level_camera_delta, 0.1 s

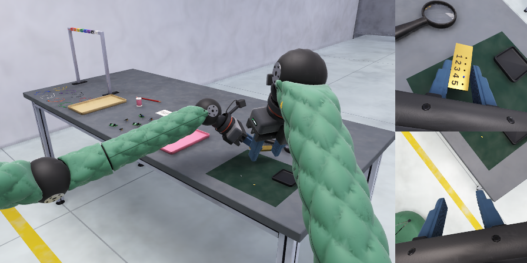R 138 328 622, -15 91 39, 94 0 35, 46. L 187 490 977, 79 62 5, 6 0 -100, 30. Camera 550, -1 41 91, 100 2 0

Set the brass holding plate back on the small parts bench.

R500500500 L505522515501490499470
